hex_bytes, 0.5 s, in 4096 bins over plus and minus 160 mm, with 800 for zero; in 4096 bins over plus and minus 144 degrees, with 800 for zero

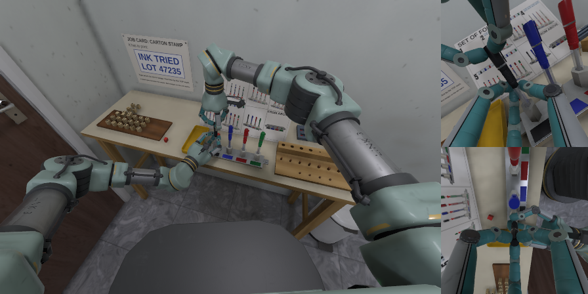R -18 445 501, 0 100 0, -73 0 -68, 10, tips 0 -13 131, 12 6 132, -11 7 132. L -23 511 507, 53 0 85, 85 0 -53, 2, tips 0 15 145, 6 -3 146, -5 -3 146. Base. Camera 594, 0 75 66, 100 0 0

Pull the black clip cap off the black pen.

7FC7FD6AB800800800FFF800800800800800800800800800800800800800800800EA5800800800800800800800800800800800800
